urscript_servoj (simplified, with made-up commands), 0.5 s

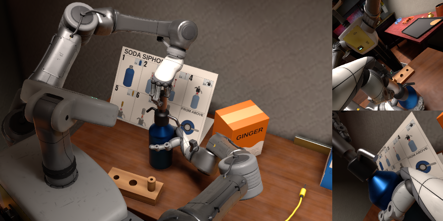R joints 80 9 -105 50 -139 -39 -48, 573 270 126, -59 79 -18, 80 60 0, 72, tips 11 4 133, 25 95 135, 8 89 137, -10 96 132. L joints 101 58 -110 71 -38 101 38, 585 253 311, 1 -3 -100, 96 27 0, 27, tips 15 -28 134, 26 -70 135, 7 -71 135, -11 -47 60. Torso joints 812. Base. Camera -215 -567 1212, 54 54 -64, 72 -69 3
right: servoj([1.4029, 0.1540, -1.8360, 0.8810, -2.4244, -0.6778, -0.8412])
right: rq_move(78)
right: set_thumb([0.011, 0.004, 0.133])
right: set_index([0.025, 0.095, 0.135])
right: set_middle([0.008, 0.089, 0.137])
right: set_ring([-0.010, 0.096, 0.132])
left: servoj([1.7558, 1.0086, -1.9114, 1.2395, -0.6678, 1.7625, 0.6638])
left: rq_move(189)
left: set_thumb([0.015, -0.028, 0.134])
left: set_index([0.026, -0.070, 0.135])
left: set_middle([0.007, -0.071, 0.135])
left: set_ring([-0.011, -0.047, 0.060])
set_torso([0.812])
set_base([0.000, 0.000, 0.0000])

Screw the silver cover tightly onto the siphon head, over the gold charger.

right: servoj([1.4130, 0.1586, -1.8386, 0.8940, -2.4223, -0.6667, -0.8443])
right: rq_move(115)
right: set_thumb([0.001, 0.031, 0.131])
right: set_index([0.024, 0.074, 0.136])
right: set_middle([0.007, 0.068, 0.131])
right: set_ring([-0.010, 0.090, 0.132])
left: servoj([1.9349, 0.8771, -2.0290, 1.3647, -1.0946, 1.8456, -0.2137])
left: rq_move(225)
left: set_thumb([0.013, -0.047, 0.129])
left: set_index([0.025, -0.061, 0.132])
left: set_middle([0.007, -0.062, 0.132])
set_base([0.000, 0.000, -0.0003])
